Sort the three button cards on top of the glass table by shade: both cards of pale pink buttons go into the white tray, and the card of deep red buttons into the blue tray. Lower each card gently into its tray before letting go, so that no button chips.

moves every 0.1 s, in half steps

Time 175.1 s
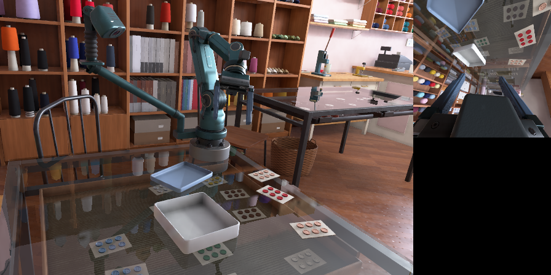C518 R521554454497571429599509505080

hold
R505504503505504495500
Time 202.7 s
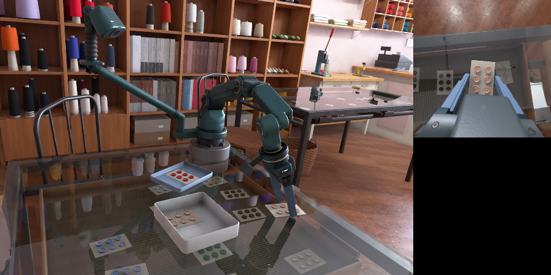C518 R561604431536593510528500404059

hold
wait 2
R498484500500502500500
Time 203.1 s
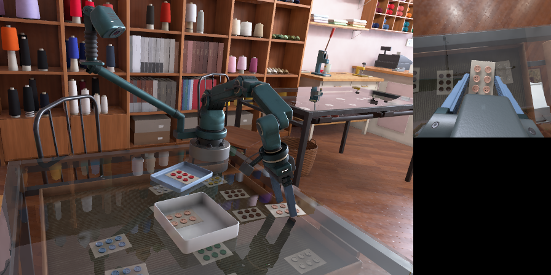C518 R561604431536593510528500404059

R491466498500506502500
R472446486500522502500
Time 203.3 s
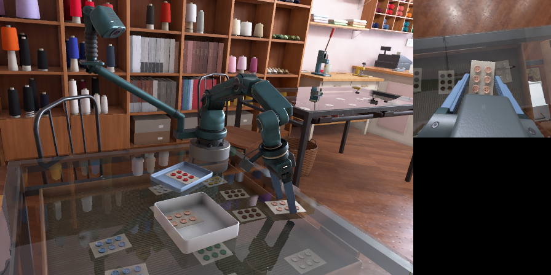C518 R560600430535593509526500403059

R449436475500538502500
R417446462500554502500
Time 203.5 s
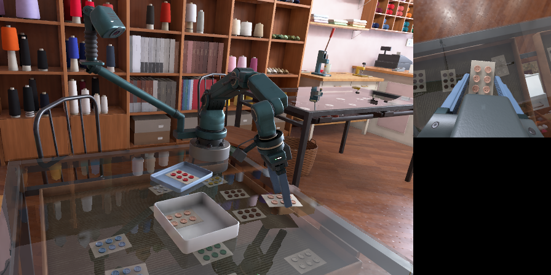C518 R555595428536593505514500401059

R395462452500564502500
R379480446500568502500
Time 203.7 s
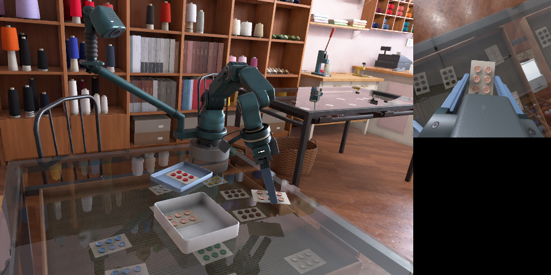C518 R545592424536593498494500400059

R373492447500568502500
R369498448500568502500
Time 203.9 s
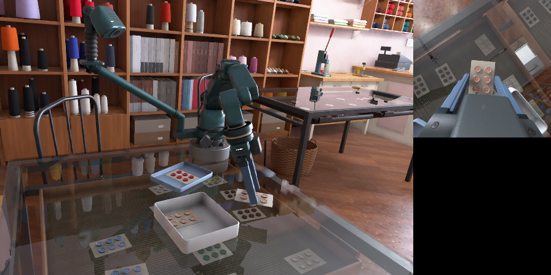C518 R534591419535593491474501404059

R368500450498568502500
R368500452498568502500
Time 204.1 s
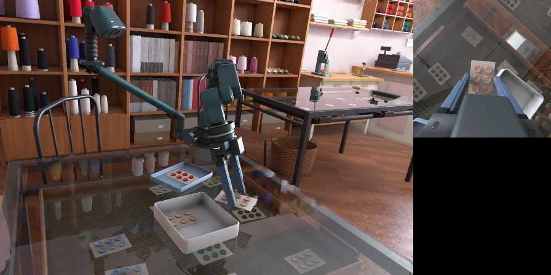C518 R523591415532593484454500411059

R370502454498568502500
R380502460498568500500
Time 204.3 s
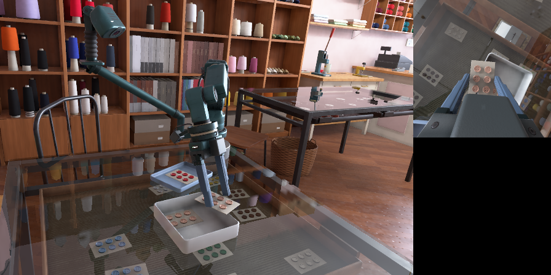C518 R511591411528594478437500422059

R396502467498564498500
R423504477498552498500
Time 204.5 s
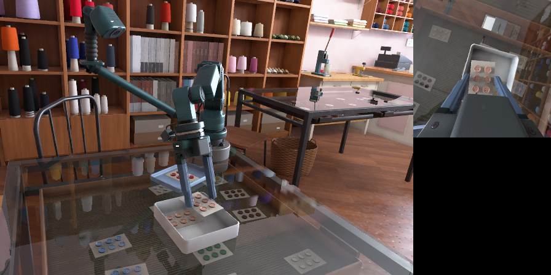C518 R502591408524593472423500436059

R449506483498538500500
R473506492
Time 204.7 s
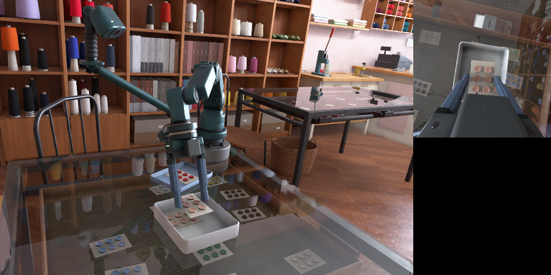C518 R498592407520593469417500444059

R489504496500508500500
hold
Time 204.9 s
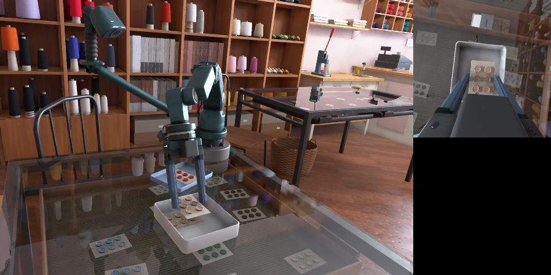C518 R497592406520593469416500446059

hold
R502500500500500500500
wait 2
R500500500
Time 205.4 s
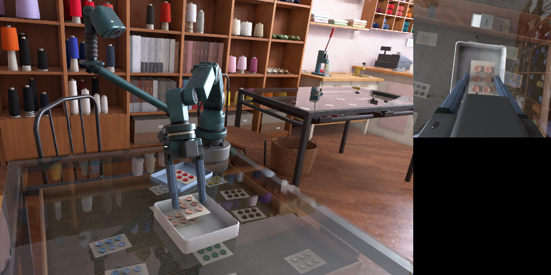C518 R498592406520593469416500446059

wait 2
R500508500
R502516500500502500500
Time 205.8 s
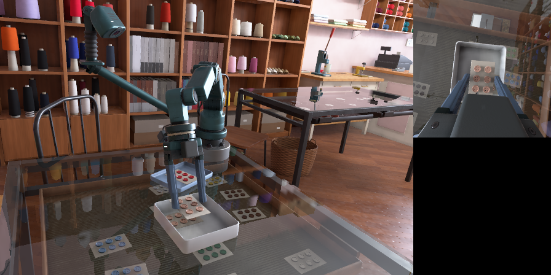C518 R498592406520593469416500446059

R502528500
R502534500
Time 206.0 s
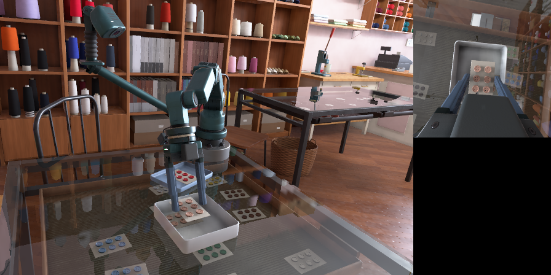C518 R498595406520593469415500447059

R500534500
R500528500
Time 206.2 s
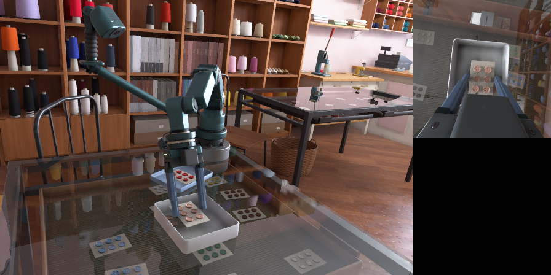C518 R498598406520593469415500447059

R500522500
R500516500
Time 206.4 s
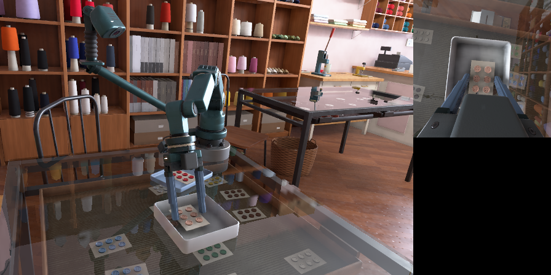C518 R498600406520593469415500447059

R500512500
R500508500500500500510
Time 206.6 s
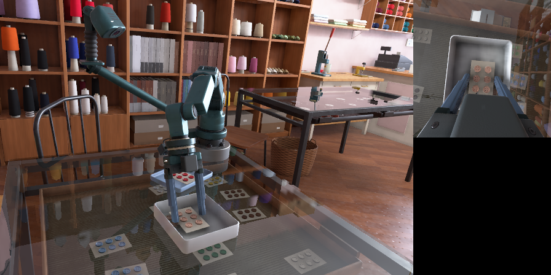C518 R498601406520593469415500447059

R500504500500500500505
hold
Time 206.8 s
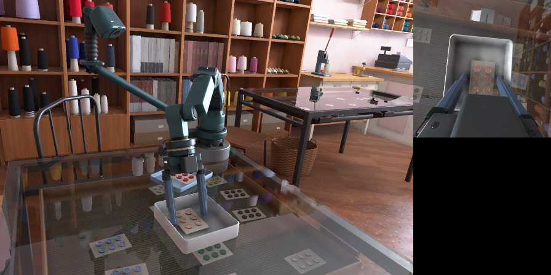C518 R498602406520593469415500447064

hold
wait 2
R500490500
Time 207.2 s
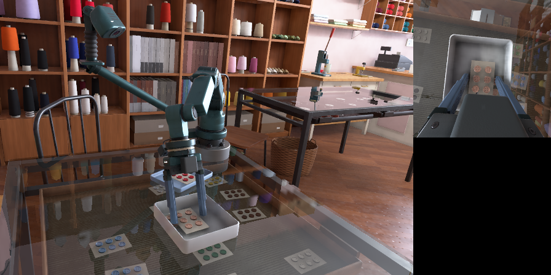C518 R498602406520593469415500447064

R500476500
R500450500
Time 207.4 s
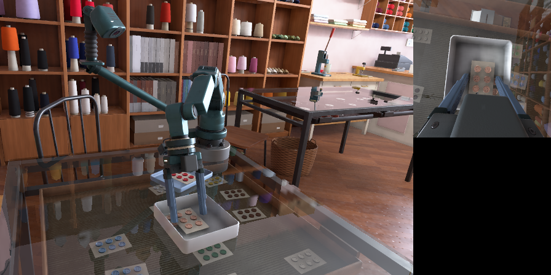C518 R498600406520593469415500447064

R500426500
R500408500
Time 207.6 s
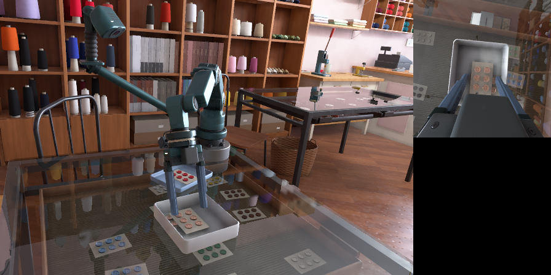C518 R498594406519593469415500447064

R500398500500500500516
R500398500
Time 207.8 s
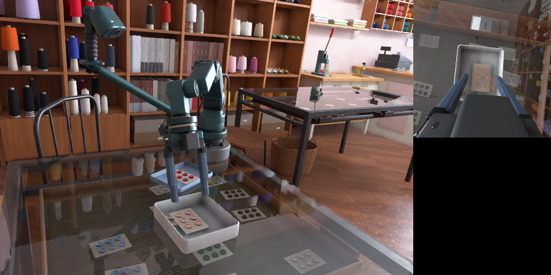C518 R498588406520593469415500447067

R500404500
R500426500
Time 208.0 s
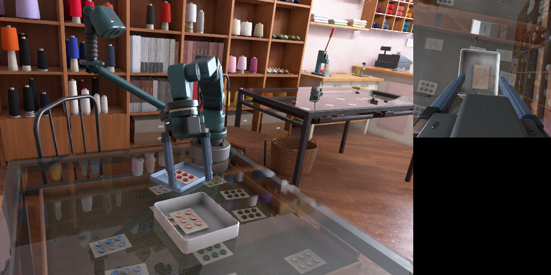C518 R498577406519593469415500447080

R500452500
R500476502
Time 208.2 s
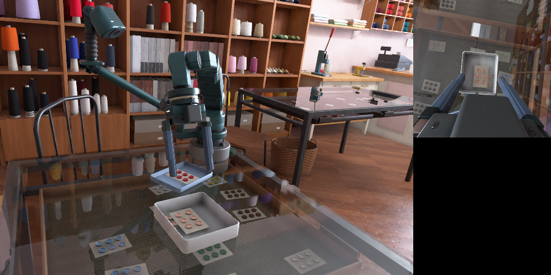C518 R498571406519593469415500447080

hold
hold
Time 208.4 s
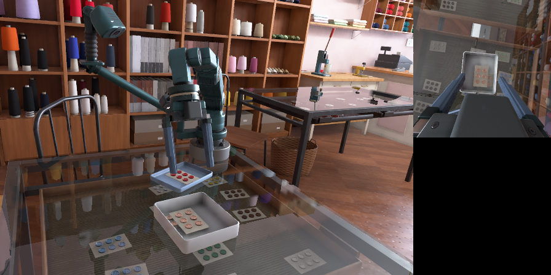C518 R498570406519593469415500447080

hold
hold
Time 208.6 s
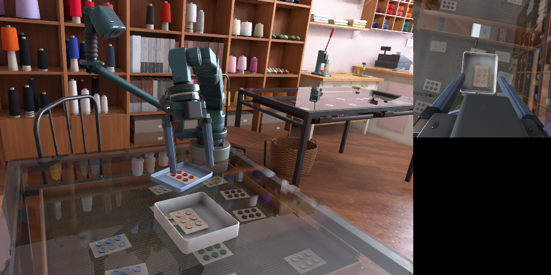C518 R498570406520593469415500447080

hold
hold
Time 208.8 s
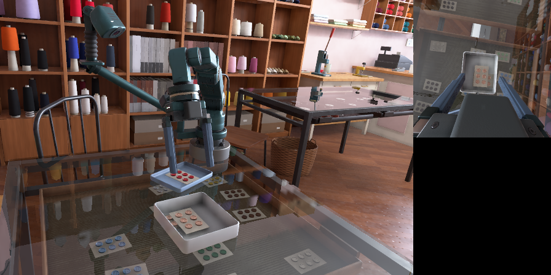C518 R498570406520593469415500447080

hold
hold
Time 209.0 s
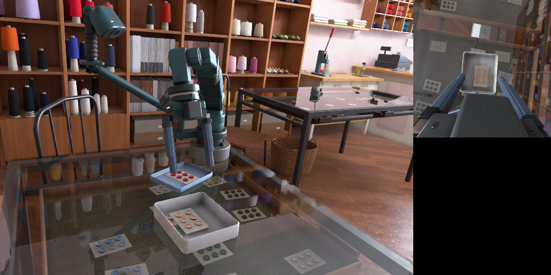C518 R498570406520593469415500447080

hold
hold
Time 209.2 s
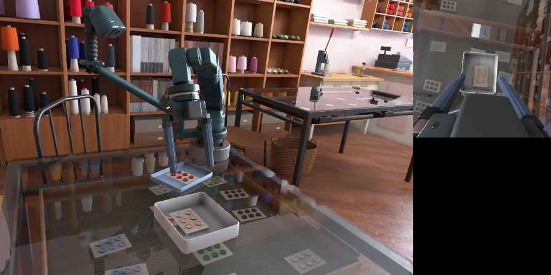C518 R498570406520593469415500447080

done
